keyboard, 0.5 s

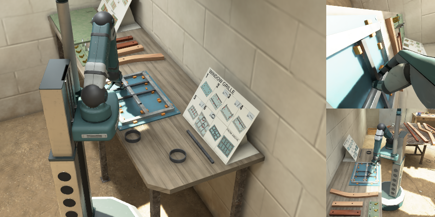R -226 1410 2085, 47 85 25, -47 0 88, 1, tips 16 36 124, 17 59 126, 7 45 63. Base. Camera 1431, 0 60 80, 100 0 0

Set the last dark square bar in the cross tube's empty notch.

> f1 z11 thumb 0 -8 0 index -1 7 0 middle 0 -1 7
